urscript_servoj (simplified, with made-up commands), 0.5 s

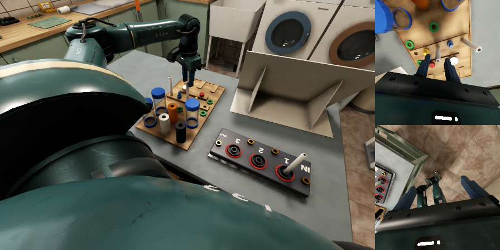R joints 0 122 12 124 -58 81 -123, 327 -336 294, 1 -1 -100, -38 -92 1, 110. L joints 80 72 -83 79 -93 87 -2, 460 502 128, -1 0 -100, 15 99 0, 35. Torso joints 435. Base. Head 50 49. Camera 80 59 519, 42 50 -76, 76 -65 0
right: servoj([-0.0032, 2.1301, 0.2083, 2.1622, -1.0126, 1.4149, -2.1388])
right: rq_move(0)
left: servoj([1.3932, 1.2627, -1.4432, 1.3851, -1.6157, 1.5255, -0.0264])
left: rq_move(173)
set_torso([0.435])
set_base([0.000, 0.000, 0.0000])
set_head([0.8655, 0.8593])

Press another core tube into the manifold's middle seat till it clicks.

left: servoj([1.3488, 1.2566, -1.4554, 1.3758, -1.6195, 1.4685, -0.0292])
set_head([0.8628, 0.8591])
